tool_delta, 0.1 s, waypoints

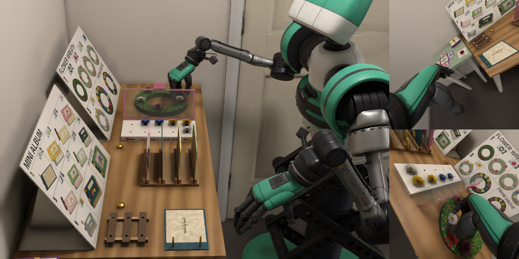R -28 868 1678, -1 100 -1, -85 -1 -52, 16, tips 15 24 124, 15 66 125, 7 45 62, -10 42 56, -22 42 51. L 176 718 816, 0 100 0, 99 0 11, 96, tips 15 12 123, 21 -106 124, 4 -106 125, -13 -107 122, -28 -104 102. Base. Camera 924, 2 52 86, 100 -3 0

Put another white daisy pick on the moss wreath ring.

R500500508500500500484t501511498i502489497m500499501r499500501l501499501 L500500500 B500500500
